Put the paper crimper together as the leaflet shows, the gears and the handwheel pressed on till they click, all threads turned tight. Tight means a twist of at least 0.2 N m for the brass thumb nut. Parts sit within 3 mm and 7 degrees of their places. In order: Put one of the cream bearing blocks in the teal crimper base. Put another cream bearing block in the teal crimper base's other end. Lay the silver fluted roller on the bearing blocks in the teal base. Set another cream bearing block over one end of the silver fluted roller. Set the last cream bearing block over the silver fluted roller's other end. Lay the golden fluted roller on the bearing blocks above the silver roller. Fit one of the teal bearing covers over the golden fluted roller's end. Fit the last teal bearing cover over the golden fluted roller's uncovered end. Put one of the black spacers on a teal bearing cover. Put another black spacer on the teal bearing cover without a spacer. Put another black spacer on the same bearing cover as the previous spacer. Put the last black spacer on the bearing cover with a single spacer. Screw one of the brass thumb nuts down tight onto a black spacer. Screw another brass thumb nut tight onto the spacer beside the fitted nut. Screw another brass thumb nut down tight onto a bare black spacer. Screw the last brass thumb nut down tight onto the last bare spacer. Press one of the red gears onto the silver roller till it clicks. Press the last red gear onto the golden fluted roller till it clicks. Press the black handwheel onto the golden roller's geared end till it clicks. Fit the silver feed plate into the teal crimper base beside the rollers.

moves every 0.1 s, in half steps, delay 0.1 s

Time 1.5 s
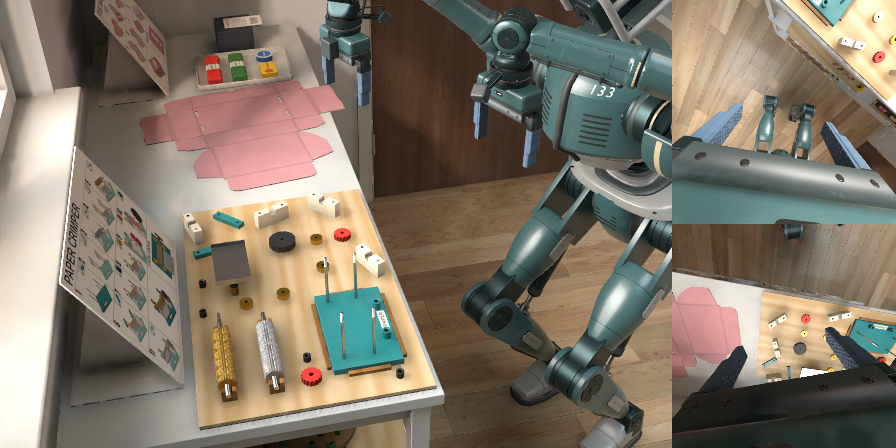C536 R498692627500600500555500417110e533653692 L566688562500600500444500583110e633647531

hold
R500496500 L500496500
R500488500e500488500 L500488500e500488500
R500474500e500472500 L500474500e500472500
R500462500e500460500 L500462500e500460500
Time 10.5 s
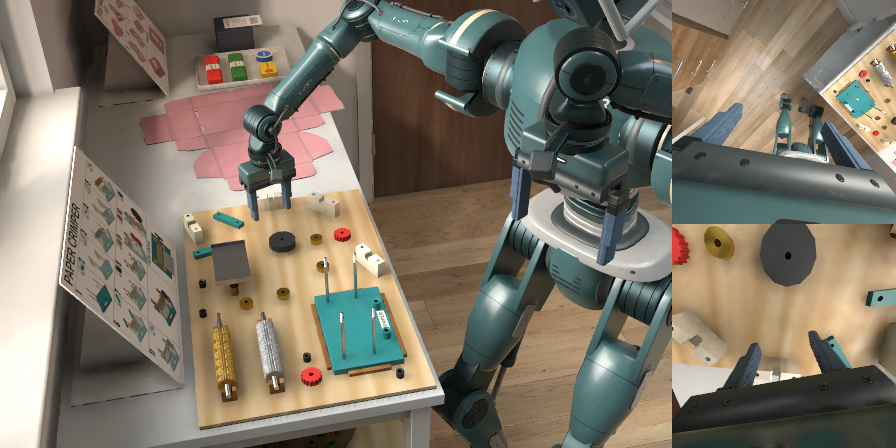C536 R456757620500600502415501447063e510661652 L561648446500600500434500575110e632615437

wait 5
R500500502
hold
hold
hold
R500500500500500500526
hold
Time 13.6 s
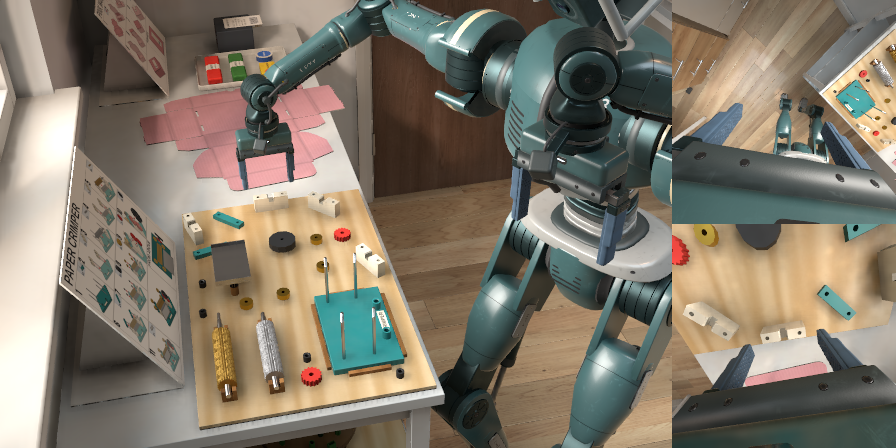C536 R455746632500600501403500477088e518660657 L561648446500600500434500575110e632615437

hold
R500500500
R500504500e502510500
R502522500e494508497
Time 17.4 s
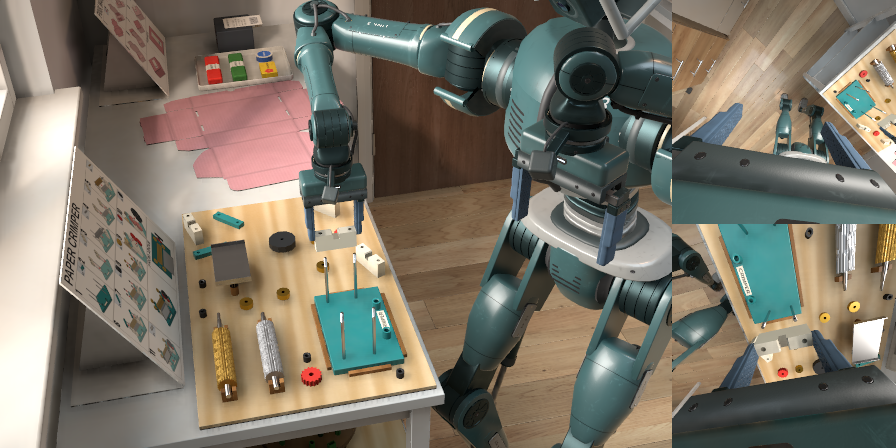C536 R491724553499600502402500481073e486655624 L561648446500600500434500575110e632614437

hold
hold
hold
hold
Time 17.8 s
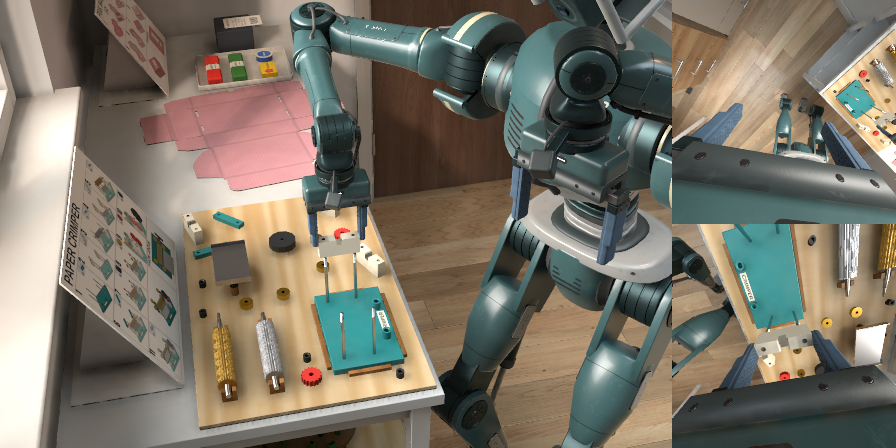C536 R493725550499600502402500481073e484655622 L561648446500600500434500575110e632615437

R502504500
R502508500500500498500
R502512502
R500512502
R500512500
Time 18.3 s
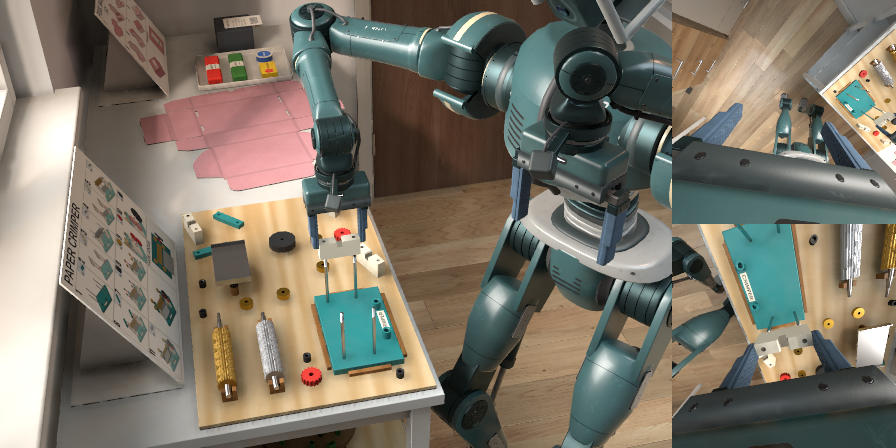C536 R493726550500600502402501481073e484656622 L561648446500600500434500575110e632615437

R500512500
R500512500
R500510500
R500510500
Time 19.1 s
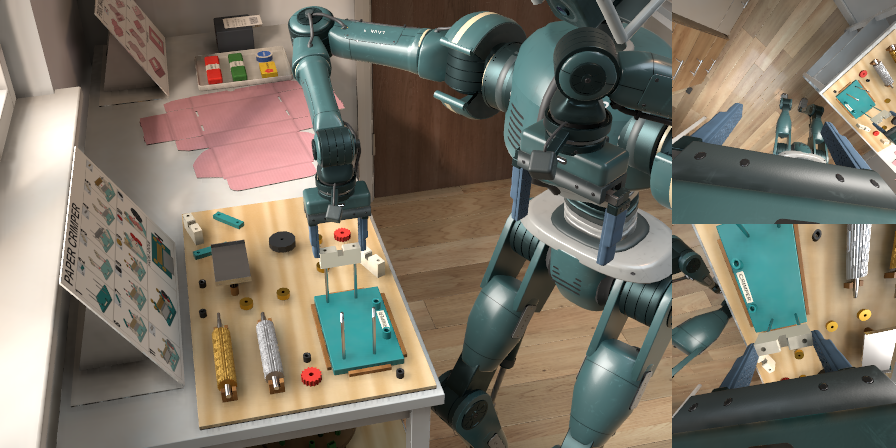C536 R493732550500600502402501481073e484657621 L561648446500600500434500575110e632615437

hold
hold
R500530500
R500562500
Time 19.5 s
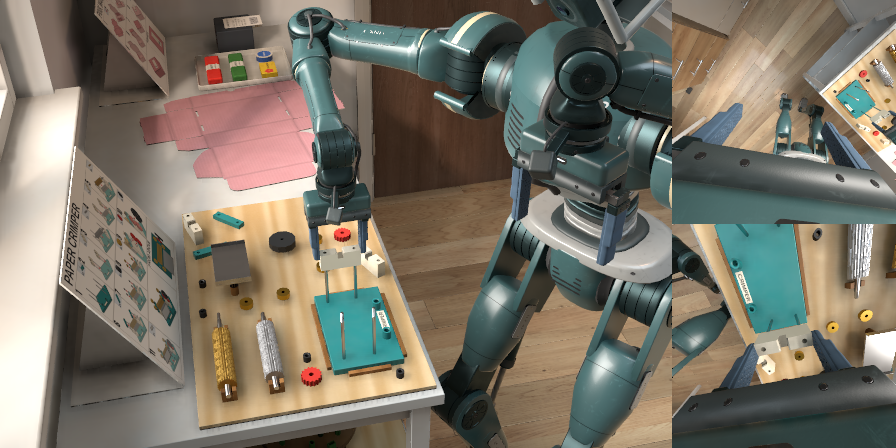C536 R493733550500600502402501481073e484657621 L561648446500600500434500575110e632615437

R498580502
R498578502
R500562502e492514483
R500544502
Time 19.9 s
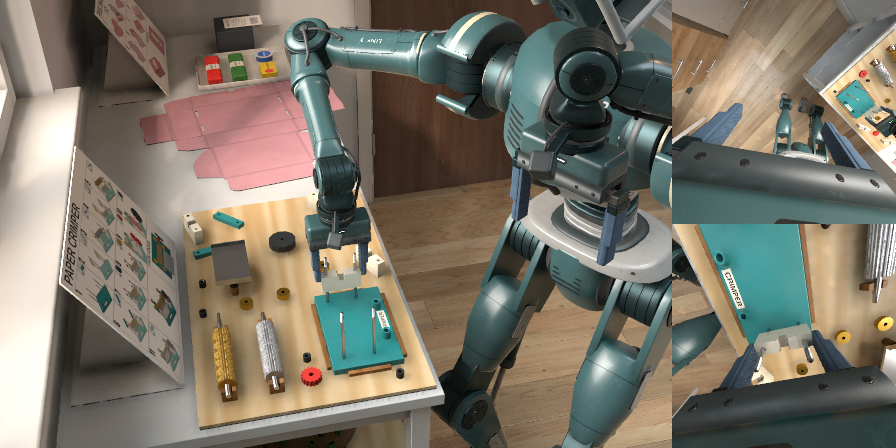C536 R493747550500600501402501481073e482662618 L561648446500600500434500575110e632615437

R498522500
hold
hold
hold
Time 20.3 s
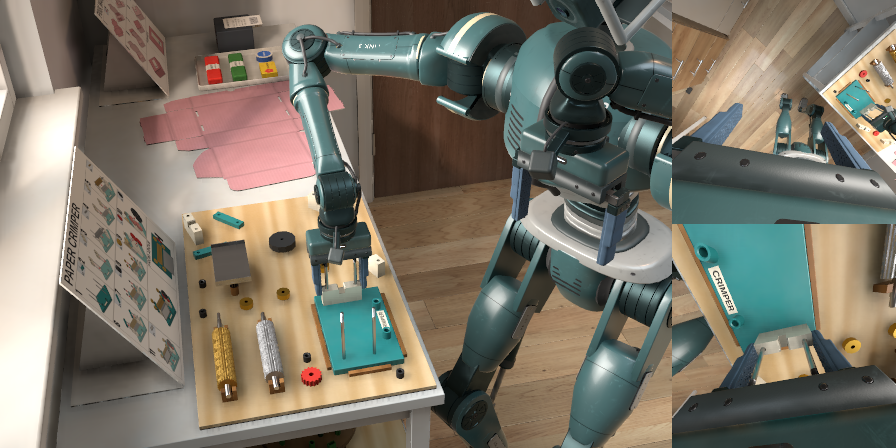C536 R493753550500600501402501481073e482664615 L561648446500600500434500575110e632616438

R500500502500500502512
hold
hold
hold
hold
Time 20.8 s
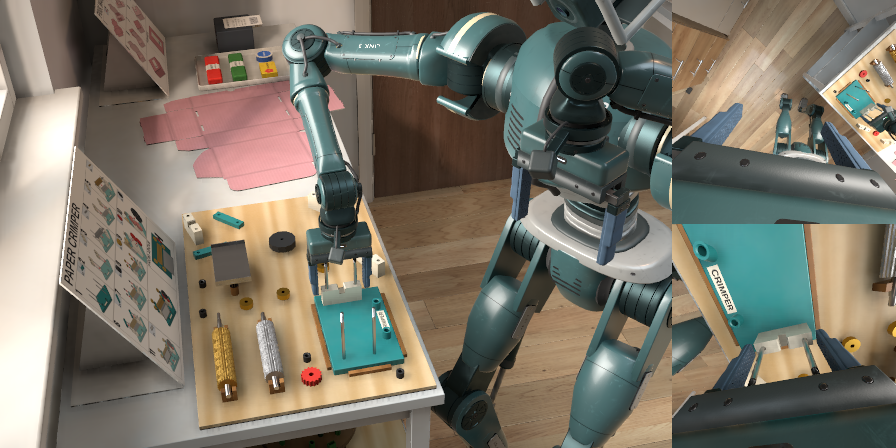C536 R493753550499600502402500481085e482664615 L561648446500600500434500575110e632616438

hold
R500472500e500482504 Le502492498
R500444500
R500422498500500500503
R498414500
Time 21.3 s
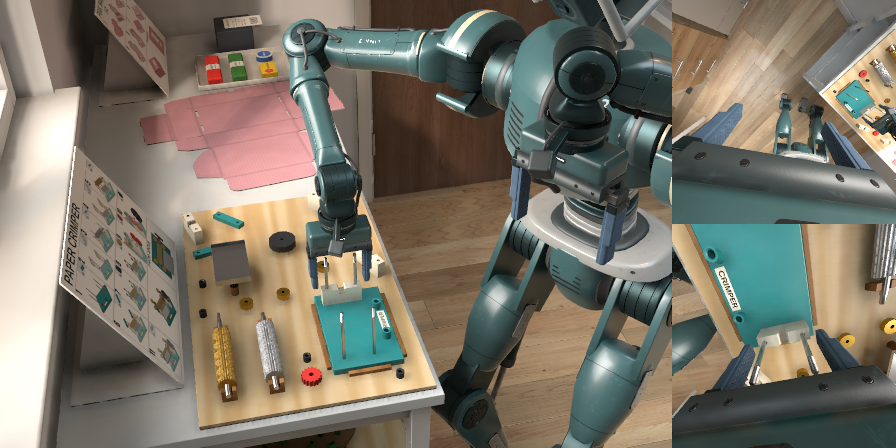C536 R493749550499600502402500481085e482661617 L561648446500600500434500575110e632614437

R492410505
R483418514500502500500
R459450532500516500500
R435480551500530500500
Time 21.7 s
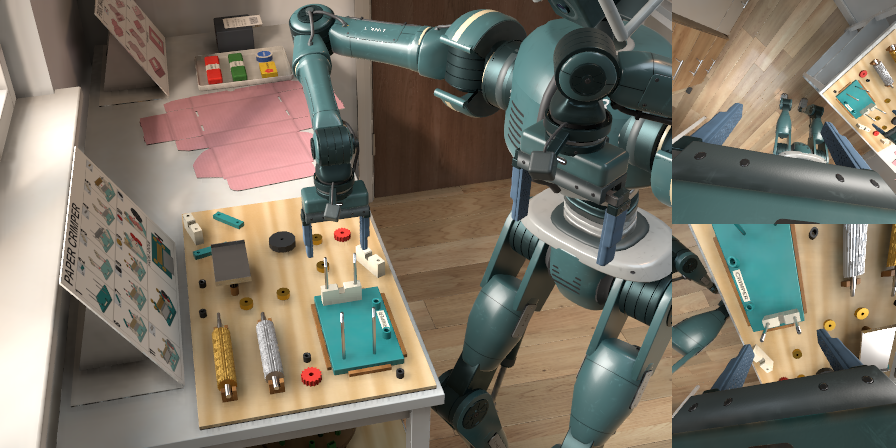C536 R491730551499600501402500481088e485656623 L561648446500600500434500575110e632615437

R422504560502538498500
R418510563502540500500
R420514563500540500500
R422516562500538500500
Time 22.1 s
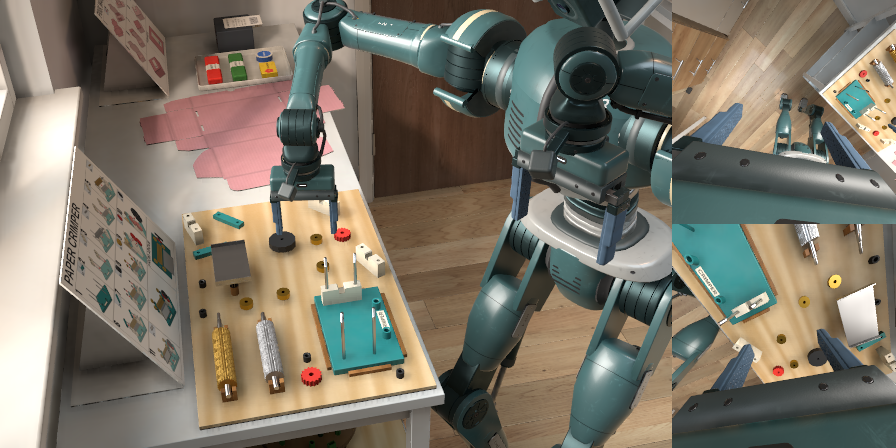C536 R476728563500600502400500506088e491657634 L561648446500600500434500575110e632615437

R422516560500538502500
R422516558500538502500
R422516560500540502500
R420518561502540502500
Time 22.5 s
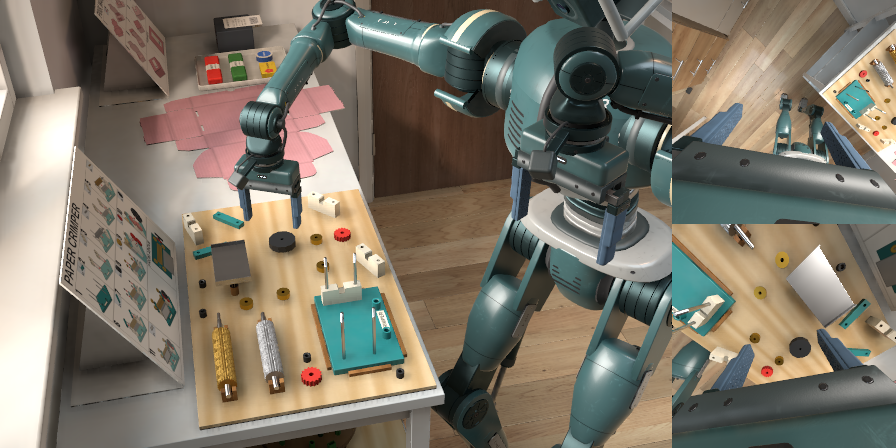C536 R460731576501600501406500534088e495658638 L561648446500600500434500575110e632615437

R420518561500538502500
R422518558500538500500e489496489
R422518560500538500500e484496484
R422520558500538502500e479498476
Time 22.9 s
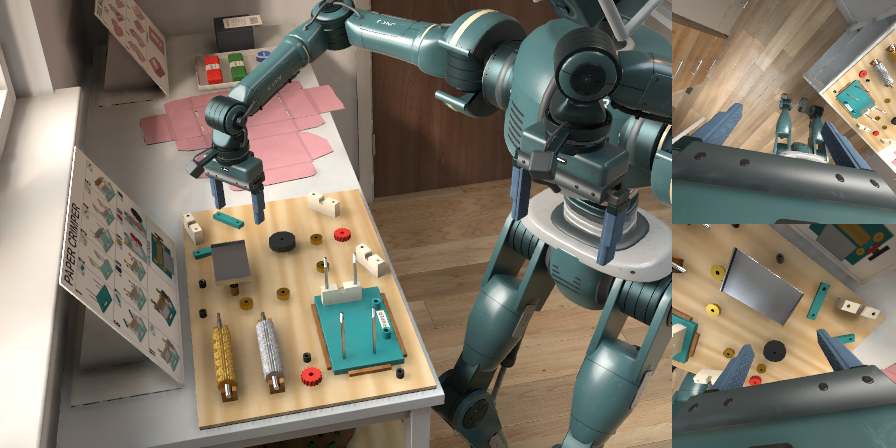C536 R442735589501600501420500560088e494658637 L561648446500600500434500575110e632614437

R422522558500538502500e477504470
R422522558500540502500e472504461
R426528558500538502500
R431530553500536502500
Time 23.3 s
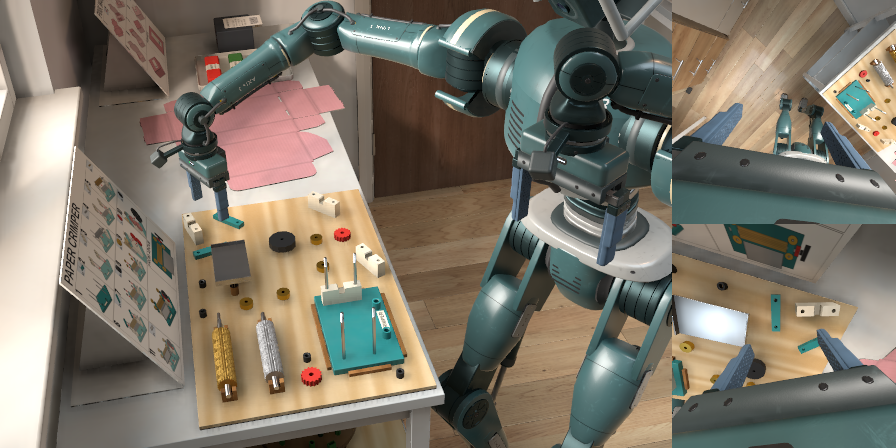C536 R426740601501600501440500580088e489659630 L561648446500600500434500575110e632615437

R450530539502522502500
R470526521502510500500
R487516507
R496506502500500502500
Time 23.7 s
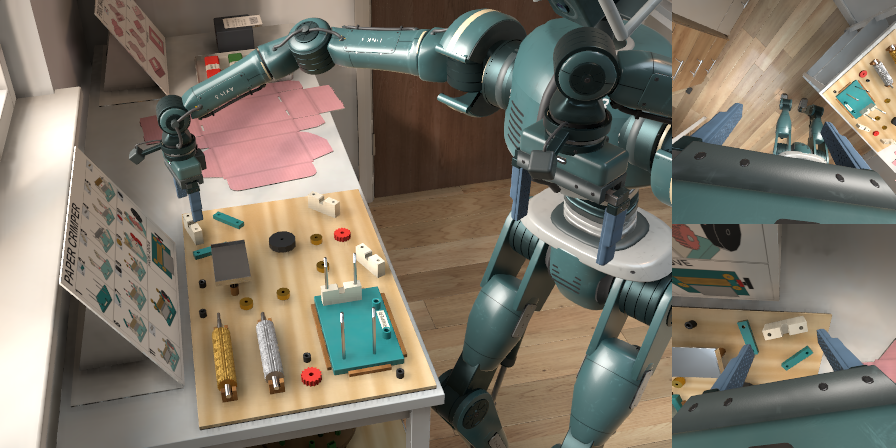C536 R415746609501600502455499589088e484663620 L561648446500600500434500575110e632614437

hold
hold
R504522500
R506542501
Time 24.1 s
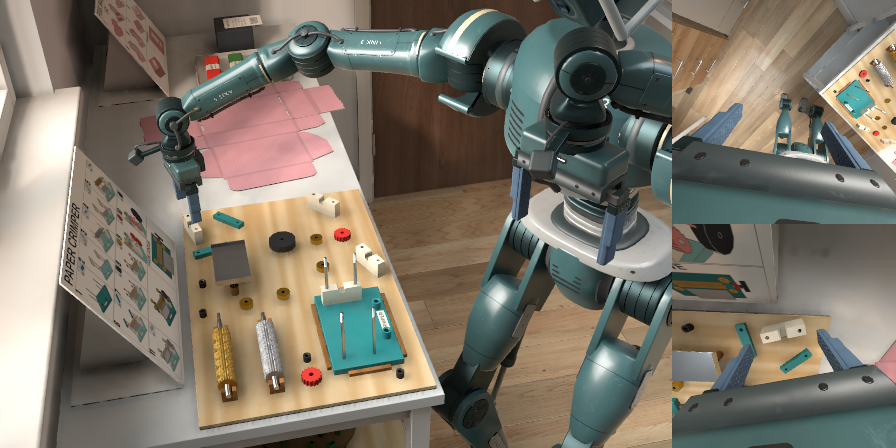C536 R414746610500600502455499589088e483664619 L561648446500600500434500575110e632614437

R504550502
R500544502
R500528498
R500512498
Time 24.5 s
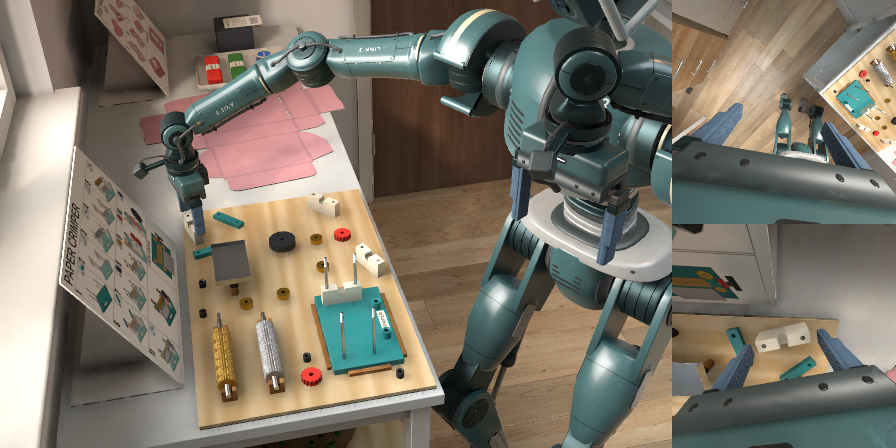C536 R415755610500600502455499589088e483669616 L561648446500600500434500575110e632614437

hold
hold
R500500502500500500474
hold
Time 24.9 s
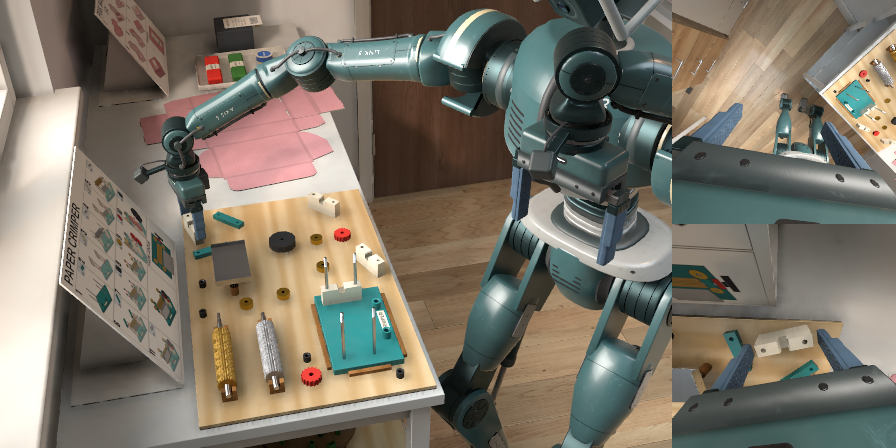C536 R415757610500600502455499589088e483670616 L561648446500600500434500575110e632614437

R500500500
hold
hold
hold
R504470496500496500500
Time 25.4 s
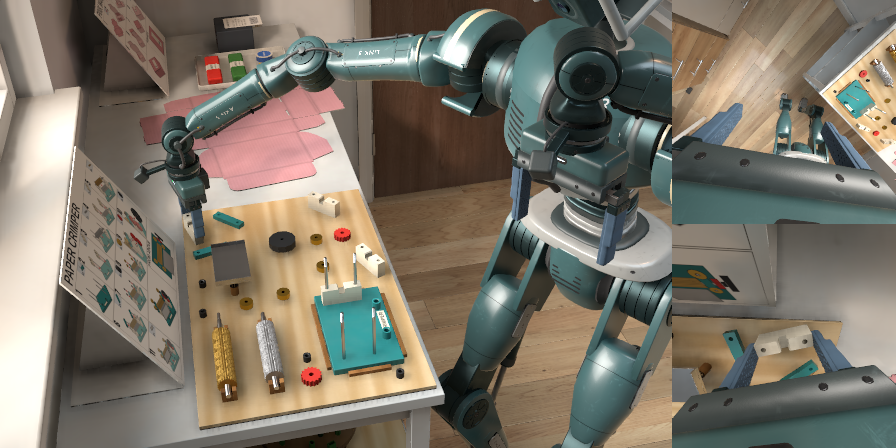C536 R415757610500600502455499589073e483670616 L561648446500600500434500575110e632614437

R509442489500492500500
R525424471500484500500
R543422451500476498500
R555432434500470498500
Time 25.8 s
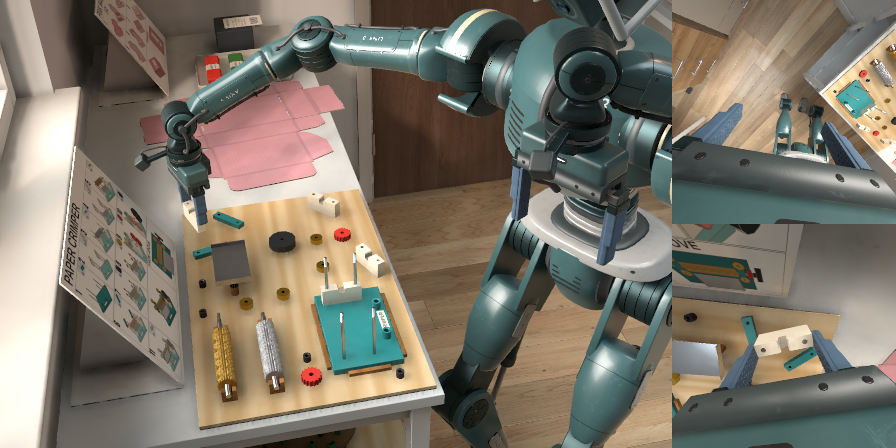C536 R419745606500600502447498585073e485663623 L561648446500600500434500575110e632614437

R565446425500468498500
R570462420500468498500
R572470416500468498500
R574476416500468498500
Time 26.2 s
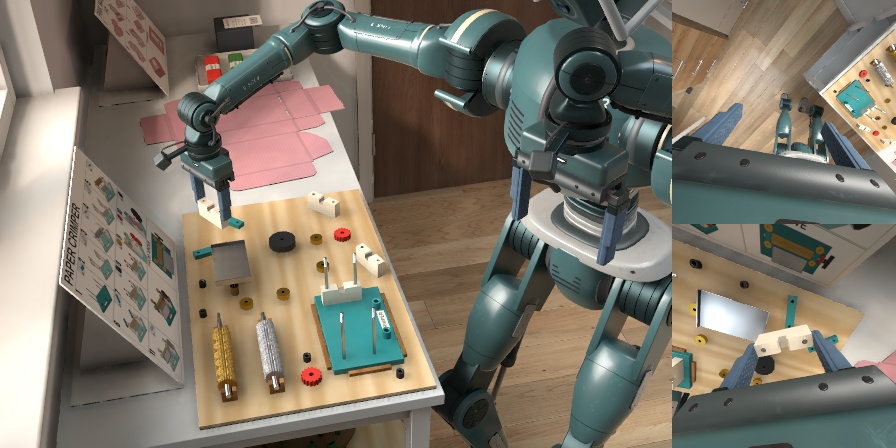C536 R431735592500600502431499573073e490658632 L561648446500600500434500575110e632614437

R573480414500468500500e498490496 Le498500500
R573484414500468500500e493488489
R573486414498468498500e486490477
R575486414500468498500
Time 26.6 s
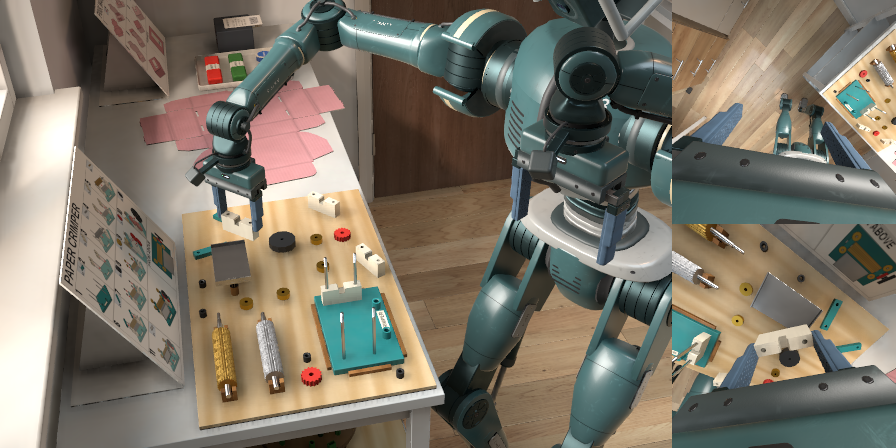C536 R448730572499600502415498552073e490656632 L561648446500600500434500575110e632615437

R573484414500468498500
R573486414500468498500
R573486414500468498500
R573486414500468500500
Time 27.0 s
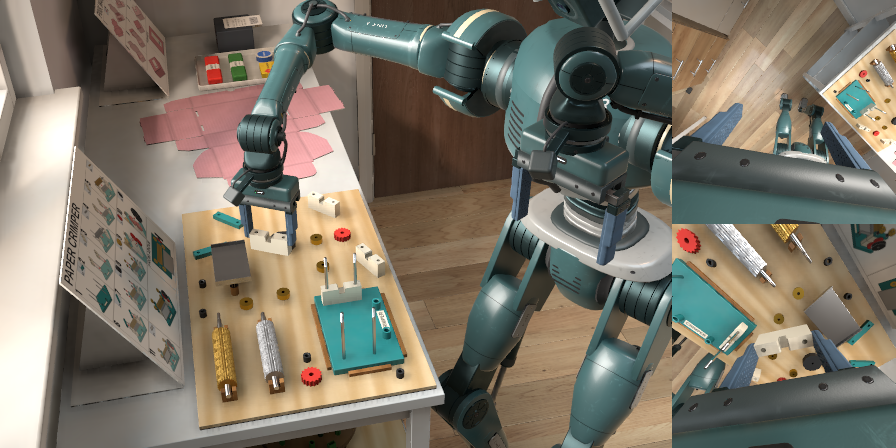C536 R464727554500600502405499531073e486654624 L561648446500600500434500575110e632615437

R573486414498468500500e473486432
R573486414498470498500e474484428
R573486414500470498500e477482416
R573490414500468498500
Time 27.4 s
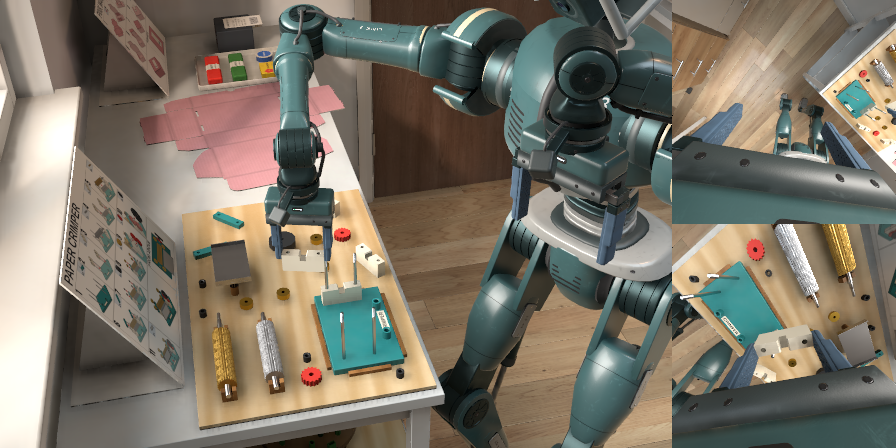C536 R480724536500600501400499509073e480652611 L561648446500600500434500575110e632614437

R574492416500468500500
R570496418500470500500
R565502425500474498500
R547510445498484498500
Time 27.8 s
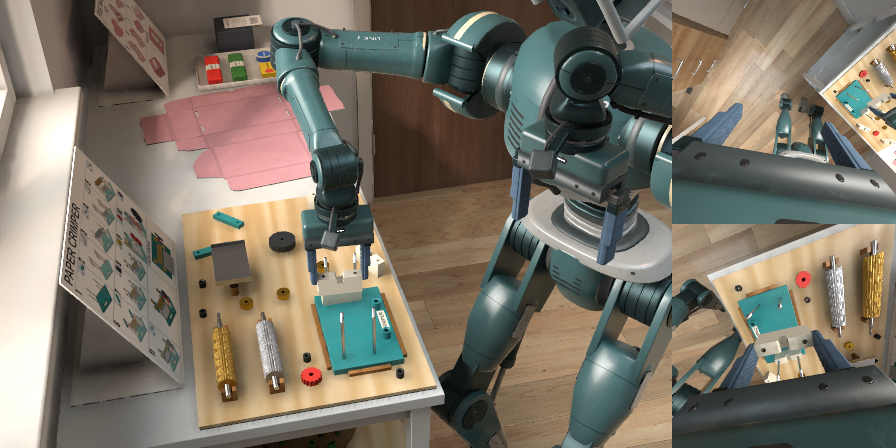C536 R495723519499600502401500486073e477650591 L561648446500600500434500575110e632615437

R527514467498494500500
R513510487
hold
hold
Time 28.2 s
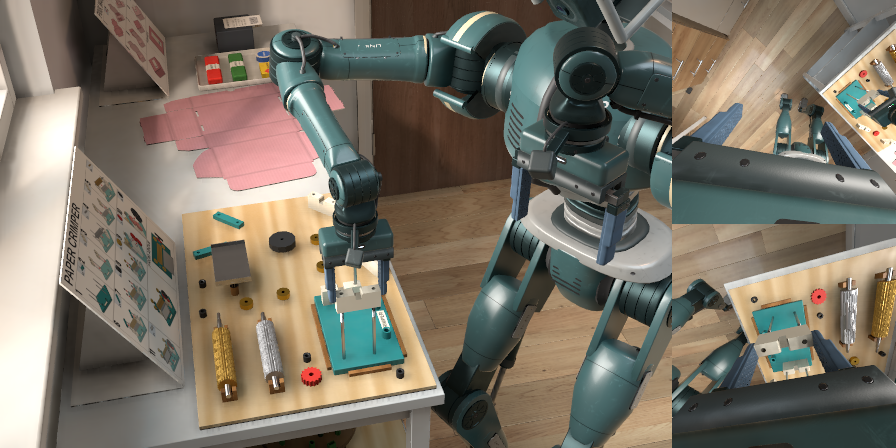C536 R501725512499600501402500481073e477651580 L561648446500600500434500575110e632615437

hold
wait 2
R498504500
R498510500
R498512502
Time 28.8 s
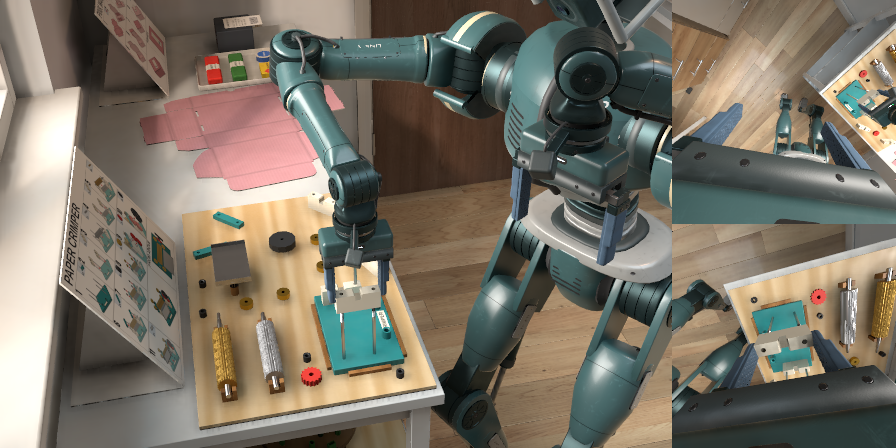C536 R500726512499600501402500481073e477651581 L561648446500600500434500575110e632615437

R500512500
R500512500
R500512500
R500512500
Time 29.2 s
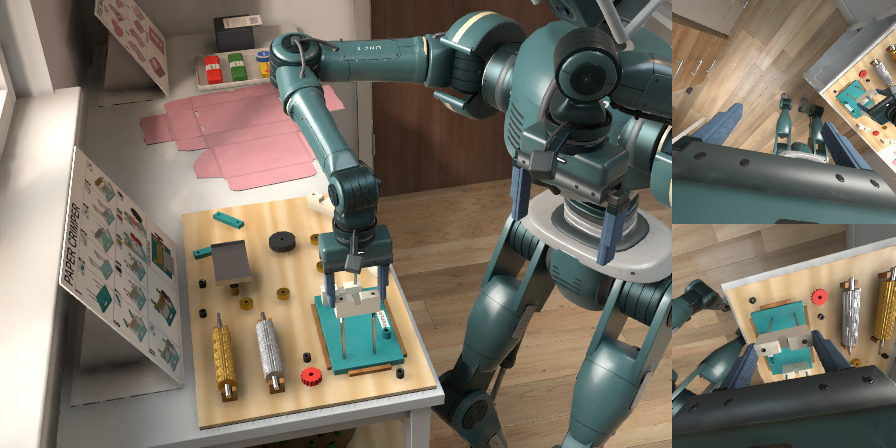C536 R500728513499600501402500481073e477652580 L561648446500600500434500575110e632615437

R500510500
R500510500
R500512500
R500512500e500500496
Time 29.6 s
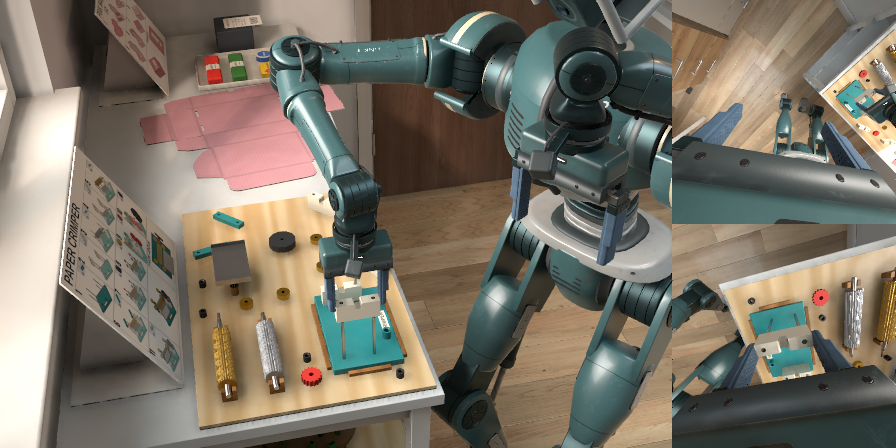C536 R500731513499600501402500481073e477654580 L561648446500600500434500575110e632615437

R500512500e500498498
hold
hold
hold
